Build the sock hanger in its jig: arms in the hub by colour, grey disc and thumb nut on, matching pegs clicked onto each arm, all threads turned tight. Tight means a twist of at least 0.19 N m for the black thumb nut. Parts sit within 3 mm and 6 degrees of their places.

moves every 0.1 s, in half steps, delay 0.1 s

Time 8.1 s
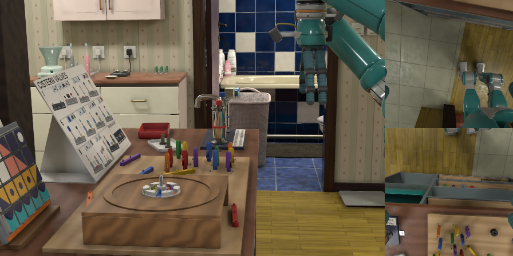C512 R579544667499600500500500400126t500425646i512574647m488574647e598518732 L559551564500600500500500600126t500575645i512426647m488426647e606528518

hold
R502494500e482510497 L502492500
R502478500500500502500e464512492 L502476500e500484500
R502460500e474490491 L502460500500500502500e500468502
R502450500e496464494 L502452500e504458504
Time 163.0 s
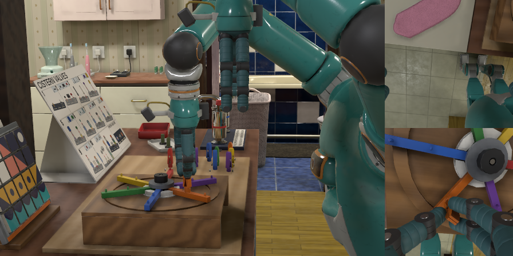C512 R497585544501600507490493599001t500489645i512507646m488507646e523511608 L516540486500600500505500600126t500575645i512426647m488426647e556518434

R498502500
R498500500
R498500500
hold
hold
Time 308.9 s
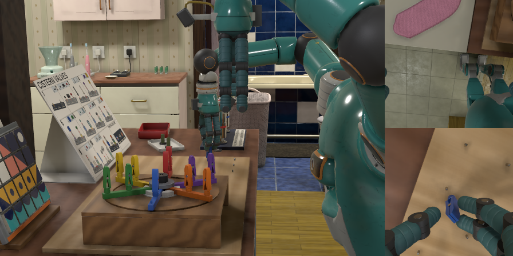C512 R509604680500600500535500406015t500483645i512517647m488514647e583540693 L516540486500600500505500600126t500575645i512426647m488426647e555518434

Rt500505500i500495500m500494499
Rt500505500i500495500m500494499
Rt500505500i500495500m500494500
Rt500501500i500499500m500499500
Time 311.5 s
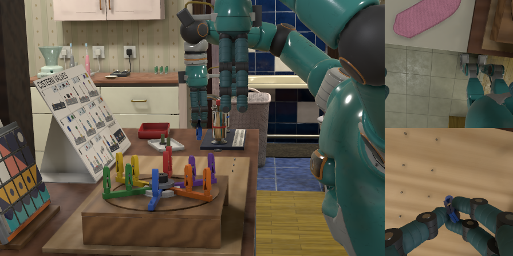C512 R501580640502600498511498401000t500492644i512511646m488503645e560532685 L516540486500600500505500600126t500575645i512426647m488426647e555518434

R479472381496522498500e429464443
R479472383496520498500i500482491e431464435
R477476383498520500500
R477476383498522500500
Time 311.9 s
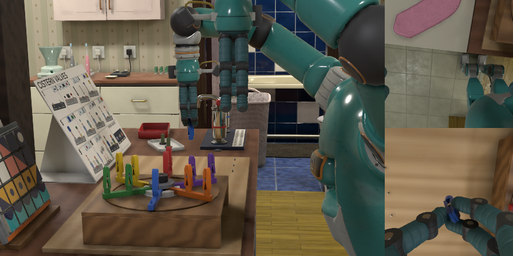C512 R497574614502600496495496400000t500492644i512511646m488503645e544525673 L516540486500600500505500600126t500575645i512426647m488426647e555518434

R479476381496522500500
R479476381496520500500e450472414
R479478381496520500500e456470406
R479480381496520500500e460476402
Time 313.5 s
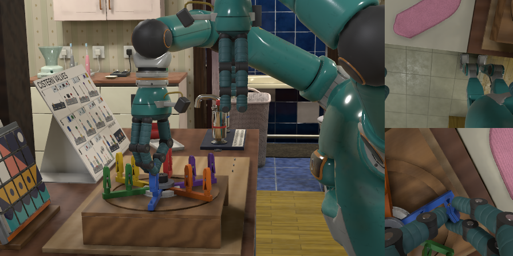C512 R482580529499599489445490417000t500492644i512511646m488503645e517522602 L516539486500600500505500600126t500575645i512426647m488426647e555518434

hold
R500500500
hold
R498500500502502502500
R496500500504504502500i500481491m500495498
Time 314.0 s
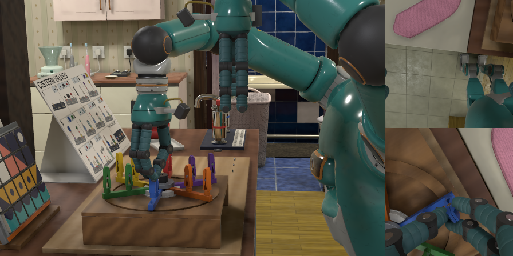C512 R482582529499599489444490417000t500492644i512511646m488503645e517523602 L516540486500600500505500600126t500575645i512426647m488426647e555518434

R496500500504504502500
R498502500
R498504500
R500508500
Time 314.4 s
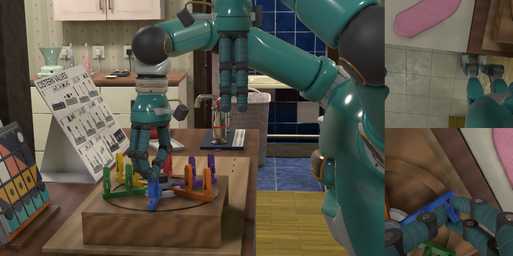C512 R481582529497600491443491419000t500492644i512511646m488503645e517523601 L516540486500600500505500600126t500575645i512426647m488426647e555518434

R500510500
R500510500
R500510500
R500514500
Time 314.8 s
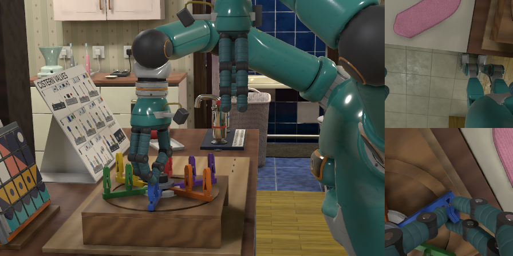C512 R481584529497600491443491419000t500492644i512511646m488503645e517523601 L516540486500600500505500600126t500575645i512426647m488426647e555518434

R498520500
R498524498
R498524498
hold
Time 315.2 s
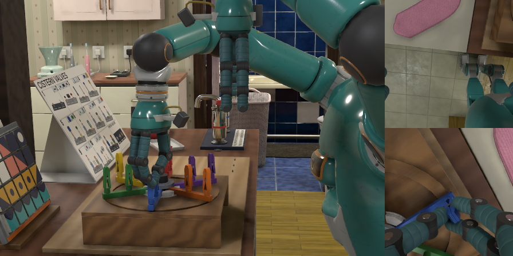C512 R481585529497600491443491419000t500492644i512511646m488502645e516524601 L516540486500600500505500600126t500575645i512426647m488426647e555518434

R500512500
R500506500i500480490m500497499
R500502500
R500500500
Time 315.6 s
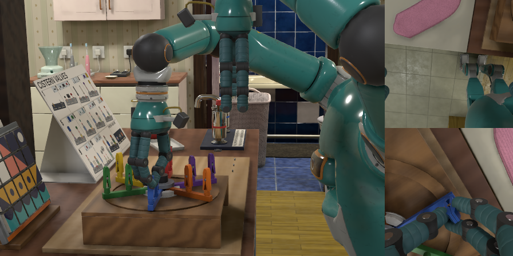C512 R481585529497600491443491419000t500492644i512511646m488502645e516524601 L516540486500600500505500600126t500575645i512426647m488426647e555518434

R500500500
hold
R500500500
hold
Rt500511495i500484493m500497499
R500504500t500504499i500495498m500499500
R500510500t500499500i500501500m500501500
Rt500498500i500502500m500502500
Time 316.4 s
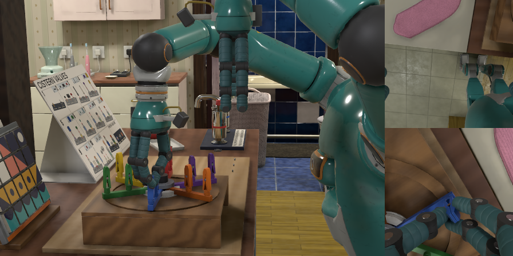C512 R481585529497600491443491419000t500491644i512512646m488503645e516524601 L516539486500600500505500600126t500575645i512426647m488426647e555518434

R500510500t500497500i500503500m500504500
Rt500496500i500503500m500505501
R502496500t500486501i500512500m500520501
R502466500t500478501i500519500m500526501e510482498
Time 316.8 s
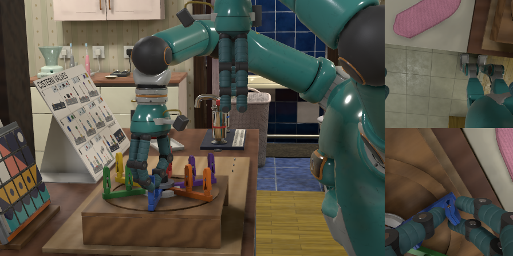C512 R481587529497600491443491419008t500487644i512516646m488507646e516525601 L516540486500600500505500600126t500575645i512426647m488426647e555518434

R502438502t500474501i500525500m500529501e516470495
R515432511502492500500t500473500i500527500m500529500e516468507
R533438527504484498500t500473500i500528500m500529500e515466525
R556438544506476498500t500474500i500528500m500529500e518458547
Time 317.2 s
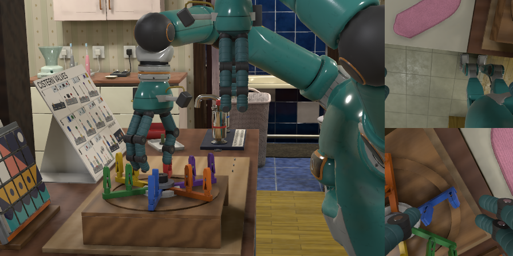C512 R483575530498600492446492416070t500456646i512544647m488541647e518520602 L516540486500600501505499600126t500575645i512426647m488426647e555518434

R575434559506470498500t500475500i500521500m500527500e523452563
R585438564508468498500t500484500i500515499m500516500e527456569
R583446564510468500500i500508499m500510499e529462563
R566462551508474500500t500496499e522474549
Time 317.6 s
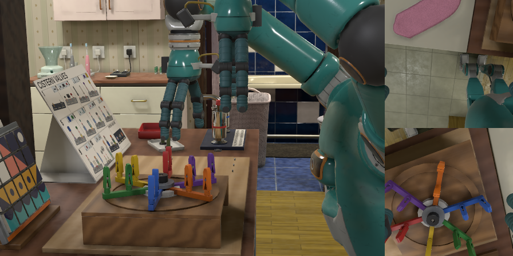C512 R499561543499600497465497406126t500428646i512571647m488571647e523511614 L516540486500600501505500600126t500575645i512426647m488426647e555518434

R548482538506480498500i500502500e514486535
R525496521
hold
hold
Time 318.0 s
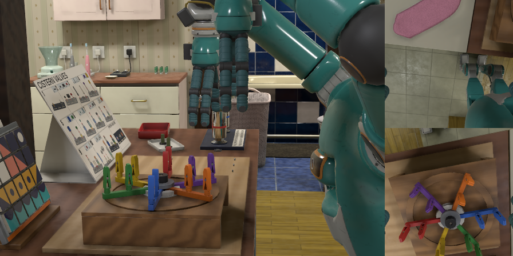C512 R508558550500600500477500403126t500425645i512574646m488574646e527506622 L516540486500600501505499600126t500575645i512426647m488426647e556518434

hold
R492498498t500505500i500495500m500495500
R486498499t500513500i500488500m500488500
R482498499t500512500i500488500m500488500
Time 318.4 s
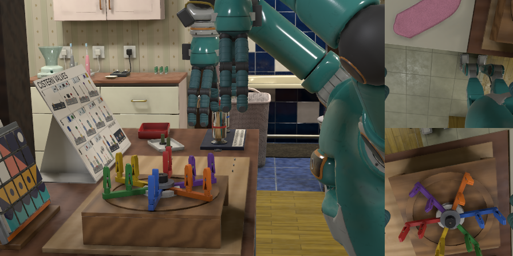C512 R507557550500600500476500403125t500428646i512571647m488571647e527507622 L516540486500600500505500600126t500575645i512426647m488426647e556518434

R482500499t500510500i500489500m500489500
R482498497t500507500i500489500m500489500
R482498497t500505500i500489500m500489500
R480500499t500505500i500489500m500489500
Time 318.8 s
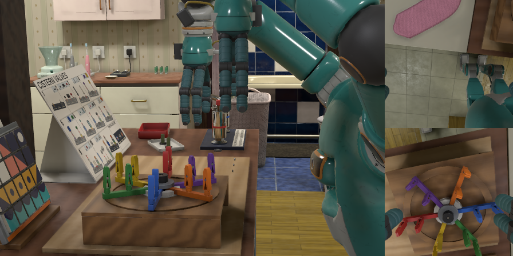C512 R503557549500600500476500403097t500442646i512556647m488556647e526508621 L516540486500600500505500600126t500575645i512426647m488426647e556518434

R476504499t500506500i500489500m500489500
R472506497t500507500i500489500m500489500
R468508497500498500500t500508500i500489500m500488500
R466510497t500509500i500488500m500488500e493508486
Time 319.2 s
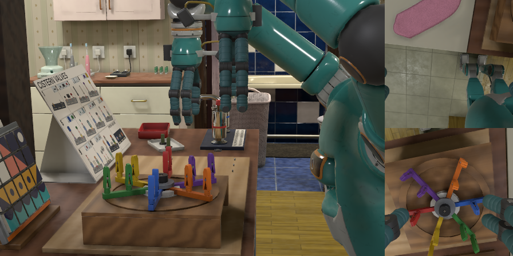C512 R498558549500600500477500403077t500449646i512542647m488542647e524510619 L516540486500600500505500600126t500575645i512426647m488426647e556518434

R466510497t500509500i500488500m500488500
R468510495t500509500i500488500m500488500
R466510497t500509500i500487500m500487500
R466510497t500512500i500494500m500494500
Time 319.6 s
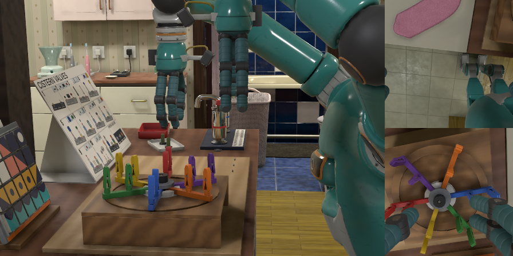C512 R490560548500600500477500403052t500460646i512529647m488528647e522512616 L516540486500600500505500600126t500575645i512426647m488426647e555518434

R466512497t500512500i500494500m500494500
R468512495t500513500
R468514495t500502499i500496499m500497499
R466512497t500508498i500492498m500492498
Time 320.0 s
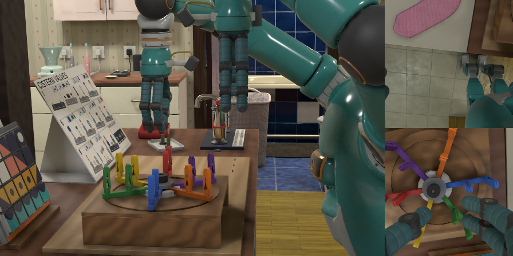C512 R483562547501600500477500403030t500474646i512521647m488521647e520515612 L516540486500600500505500600126t500575645i512426647m488426647e555518434

R466512497t500502499i500498499m500498499
R468514497t500510498i500495499m500495499e495510480
R468514497t500501501i500503501m500503501
R470512495t500503500i500499500m500499500
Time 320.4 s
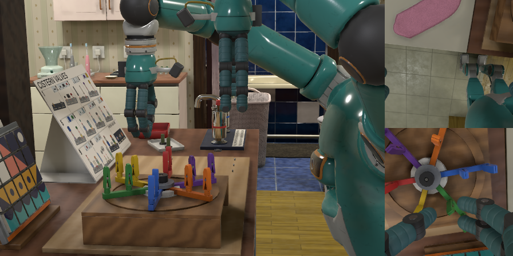C512 R476565547500600500477500403020t500480644i512516646m488516646e518519608 L516539486500600500505500600126t500575645i512426647m488426647e556518434

R470516497t500498501i500503501m500504501
R468516497
R468516497t500499501
R470514497m500501500
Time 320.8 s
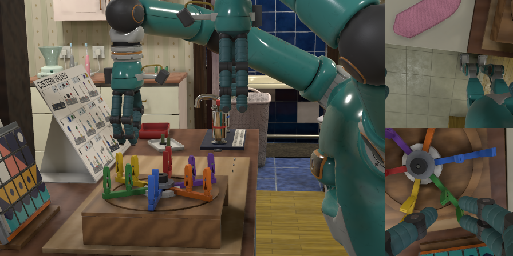C512 R469569546501600500477500403023t500479645i512519647m488519646e517522603 L516540486500600500505500600126t500575645i512426647m488426647e556518434

R470514497i500501500
R474514497
R480514497
R484512499
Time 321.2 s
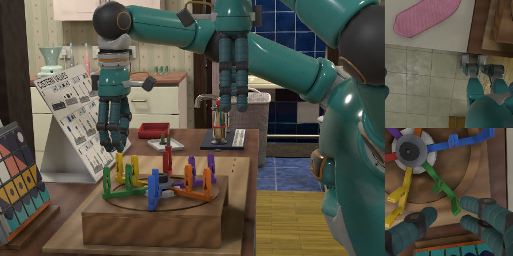C512 R463572546501600500477500403024t500479646i512520647m488520646e516527598 L516540486500600500505500600126t500575645i512426647m488426647e556518434

R486512499
R488512499
R488512499
R488510499
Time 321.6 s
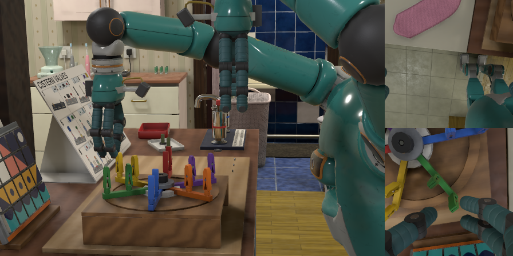C512 R460574545500600500477500403024t500479646i512520647m488520646e515530594 L516540486500600500505500600126t500575645i512426647m488426647e556518434

R490510498
hold
R498502500
hold
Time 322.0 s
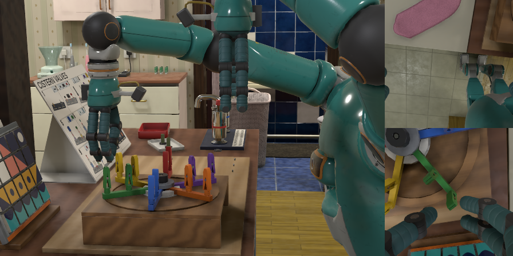C512 R458576545500600500477500403024t500479646i512520647m488520646e515532592 L516540486500600500505500600126t500575645i512426647m488426647e556518434

hold
R498512500
R498524500
R496530502
R496530500
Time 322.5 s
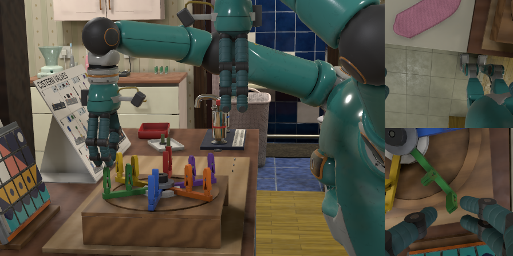C512 R458579545500600500477500403024t500479646i512520647m488520646e515533593 L516540486500600500505500600126t500575645i512426647m488426647e556518434

R498526500
R500518500
R500510500
hold
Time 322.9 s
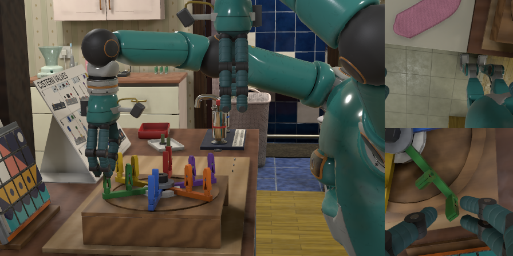C512 R458584545500600500477500403024t500479646i512520647m488520646e513535595 L516540486500600501505500600126t500575645i512426647m488426647e556518434

hold
R500500500
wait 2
Rt500506500i500495500m500495500
hold
Rt500506500i500495500
Rt500506500i500495500m500495500
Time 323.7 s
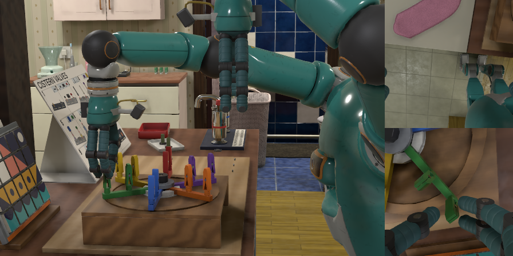C512 R458584545500600500477500403017t500483646i512517647m488517647e513535595 L516540486500600500505500600126t500575645i512426647m488426647e556518434

Rt500506500i500495500m500495500
Rt500506500i500495500m500495500
Rt500506500i500495500m500495500
Rt500501499i500499499m500495500
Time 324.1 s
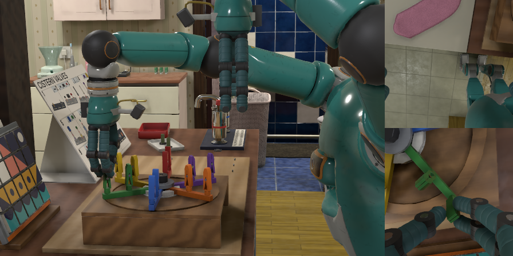C512 R458584545500600500477500403006t500489646i512512647m488512647e513535595 L516540486500600500505500600126t500575645i512426647m488426647e556518434

Rt500505498i500496498m500498499
Rt500512494i500490496m500493496
Rt500519490i500486494m500489494
Rt500515493i500488495m500491496
hold
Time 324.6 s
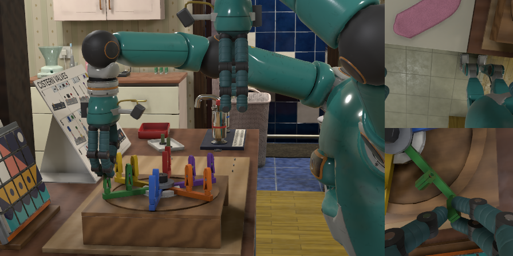C512 R458585545500600500477500403002t500491645i512511647m488509646e513535595 L516540486500600500505500600126t500575645i512426647m488426647e556518434

Rt500513494
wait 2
R502500498500496500500
R504500494500492500500e504492494
R504500494500492500500
R502500494500492500500
